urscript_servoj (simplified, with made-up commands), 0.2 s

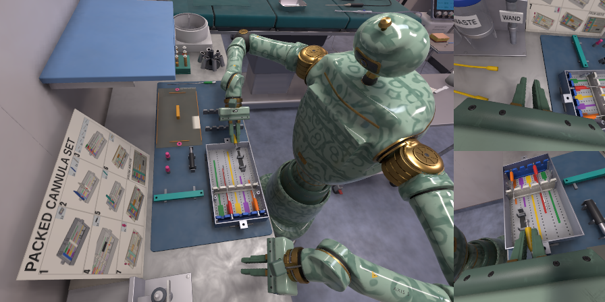R joints 87 63 -82 127 -99 54 -34, 436 -114 85, 14 69 -71, 98 -20 0, 11. L joints 98 73 -87 114 89 -56 -144, 576 299 124, 63 -30 -71, -44 -90 -1, 14. Torso joints 257. Base. Camera 698 327 727, -27 -51 -82, -93 36 9
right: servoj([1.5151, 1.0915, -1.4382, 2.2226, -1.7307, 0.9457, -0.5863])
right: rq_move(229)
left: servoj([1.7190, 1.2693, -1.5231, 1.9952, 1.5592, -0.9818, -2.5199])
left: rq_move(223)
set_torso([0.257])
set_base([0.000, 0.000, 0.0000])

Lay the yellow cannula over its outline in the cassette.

right: servoj([1.5242, 0.9026, -1.4500, 2.1542, -1.8682, 0.9456, -0.4175])
right: rq_move(255)
left: servoj([1.7190, 1.2701, -1.5228, 1.9954, 1.5601, -0.9804, -2.5214])
set_base([0.000, 0.000, -0.0001])
